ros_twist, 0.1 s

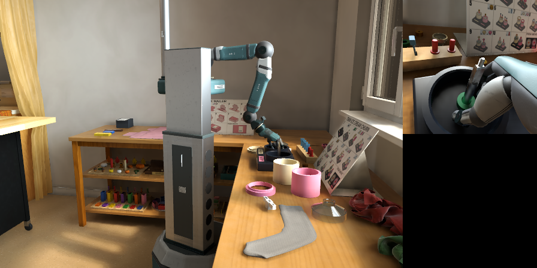R 178 -406 810, 43 -14 -89, -34 -94 -1, 32, tips 15 15 124, 15 81 125, 7 44 74. Base. Camera -1465 -986 1224, 82 54 -19, 55 -84 -1

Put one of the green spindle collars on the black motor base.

twist: {linear: {x: 0.000, y: -0.001, z: 0.100}, angular: {x: 0.00, y: 0.00, z: 0.00}}
gripper: {position: 0.032}
thumb: {thumb_x: 0.000, thumb_y: 0.000, thumb_z: 0.000}
index: {index_x: 0.002, index_y: -0.020, index_z: 0.010}
middle: {middle_x: 0.000, middle_y: 0.000, middle_z: 0.000}
cmd_vel: {linear: {x: 0.000, y: 0.000}, angular: {z: 0.00}}
